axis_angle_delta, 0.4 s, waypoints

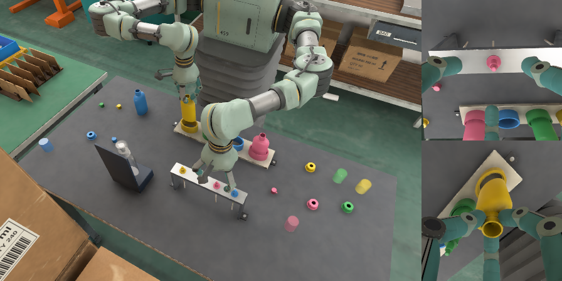R 381 -64 181, 0 0 -100, -98 -22 0, 17, tips 0 -16 146, 15 8 146, -15 8 145. L 635 178 184, 0 0 -100, 47 -88 0, 72, tips 0 44 147, 38 -22 147, -38 -22 147. Base. Camera 1011 325 861, -56 -26 -79, -43 90 1

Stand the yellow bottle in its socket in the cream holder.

right position: 0.2 0.1 -2.6; gripper: 0.3; thumb: 0.0 0.8 -0.4; index: -1.1 -0.6 -0.6; middle: 1.1 -0.6 -0.5
left position: 0.1 0.0 -0.1; thumb: 0.0 0.0 0.0; index: 0.0 0.0 0.0; middle: 0.0 0.0 0.0
base: 0.0 0.0 0.0
